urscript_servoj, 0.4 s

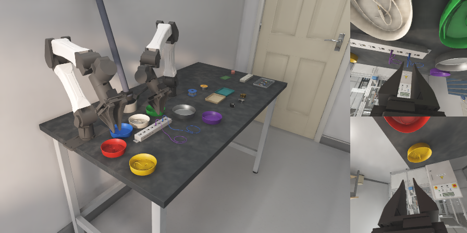R joints -7 -38 132 43 92 0, 298 -333 149, 68 -11 -73, 14 99 -2, 22. L joints 71 10 108 48 124 66, 231 -13 67, 59 -1 -81, 1 100 0, 23. Camera 901 -824 614, -51 71 -48, 80 60 4
servoj([-0.1195, -0.6669, 2.3025, 0.7501, 1.6007, 0.0075]) # right
rq_move(181) # right
servoj([1.2399, 0.1809, 1.8774, 0.8419, 2.1559, 1.1538]) # left
rq_move(177) # left

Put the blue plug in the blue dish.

servoj([-0.1283, -0.6846, 2.3048, 0.7603, 1.5989, 0.0066]) # right
servoj([1.2340, 0.1889, 1.8858, 0.8256, 2.1552, 1.1467]) # left
